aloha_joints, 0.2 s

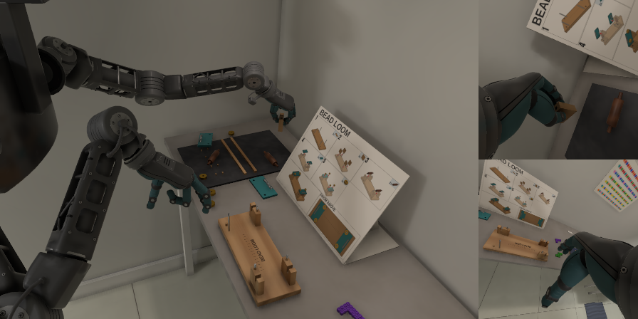R joints 45 42 -39 138 40 -110 60, 433 -154 298, 0 0 -100, 100 0 0, 96, tips 15 -12 123, 24 105 124, 6 106 125, -10 40 66. L joints 45 38 -24 64 29 -63 -9, 705 495 154, 2 35 -94, -100 10 1, 12, tips 15 -32 124, 24 -58 126, 6 -59 125, -10 -43 56. Torso joints 410. Base. Camera 577 -817 866, -2 83 -56, 100 2 0
[0.793, 0.661, -0.418, 1.124, 0.502, -1.098, -0.158, 0.12, 0.015, -0.032, 0.124, 0.024, -0.058, 0.126, 0.006, -0.059, 0.125, -0.010, -0.043, 0.056, 0.791, 0.738, -0.683, 2.410, 0.703, -1.918, 1.042, 1.00, 0.015, -0.012, 0.123, 0.024, 0.105, 0.124, 0.006, 0.106, 0.125, -0.010, 0.040, 0.066, 0.410, 0.000, 0.000, 0.000]

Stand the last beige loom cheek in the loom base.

[0.794, 0.660, -0.418, 1.124, 0.501, -1.097, -0.157, 0.00, 0.017, -0.042, 0.121, 0.022, -0.053, 0.124, 0.006, -0.055, 0.123, -0.010, -0.043, 0.056, 0.791, 0.738, -0.682, 2.409, 0.703, -1.916, 1.041, 1.00, 0.015, -0.012, 0.123, 0.023, 0.106, 0.124, 0.006, 0.106, 0.125, -0.010, 0.040, 0.066, 0.410, -0.052, -0.022, -0.047]
